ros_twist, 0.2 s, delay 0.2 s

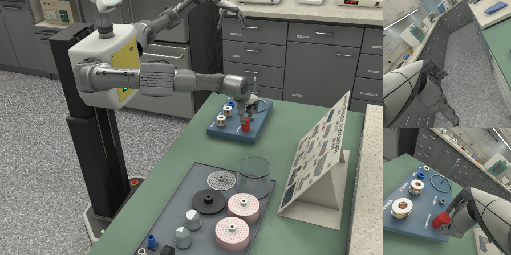R 640 -16 96, 0 -1 -100, 32 95 -1, 17, tips 15 27 134, 17 72 135, 7 48 68, -11 46 60. L 444 540 274, -1 -1 -100, -93 -36 1, 104, tips 9 10 133, 25 -112 135, 7 -113 135, -11 -113 131. Base. Camera 888 -1303 954, -29 77 -56, 95 31 -7

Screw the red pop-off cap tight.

right_twist: {linear: {x: 0.000, y: -0.005, z: -0.005}, angular: {x: 0.00, y: -0.01, z: -1.23}}
right_gripper: {position: 0.002}
right_thumb: {thumb_x: 0.000, thumb_y: 0.000, thumb_z: 0.000}
right_index: {index_x: 0.000, index_y: 0.000, index_z: 0.000}
right_middle: {middle_x: 0.000, middle_y: 0.000, middle_z: 0.000}
right_ring: {ring_x: 0.000, ring_y: 0.000, ring_z: 0.000}
left_twist: {linear: {x: 0.002, y: -0.002, z: 0.000}, angular: {x: 0.00, y: 0.00, z: 0.00}}
left_gripper: {position: 0.104}
left_thumb: {thumb_x: 0.000, thumb_y: 0.000, thumb_z: 0.000}
left_index: {index_x: 0.000, index_y: 0.000, index_z: 0.000}
left_middle: {middle_x: 0.000, middle_y: 0.000, middle_z: 0.000}
left_ring: {ring_x: 0.000, ring_y: 0.000, ring_z: 0.000}
cmd_vel: {linear: {x: 0.000, y: 0.000}, angular: {z: 0.00}}
